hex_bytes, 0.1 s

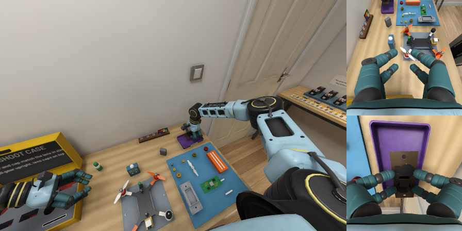R 124 620 500, -2 100 5, -50 -6 87, 31, tips 19 -23 109, 19 24 110, -19 24 109, -19 -23 109. L -319 471 143, 72 62 32, 41 0 -91, 26, tips 19 21 131, 19 -21 131, -19 -21 131, -19 21 131. Base. Camera 1461, 0 67 75, 100 0 0

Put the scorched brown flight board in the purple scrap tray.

7E781983C8078017E4DBC800800800800800800800800800800800800800800800800800800C59800800800800800800800800800800800800800800800
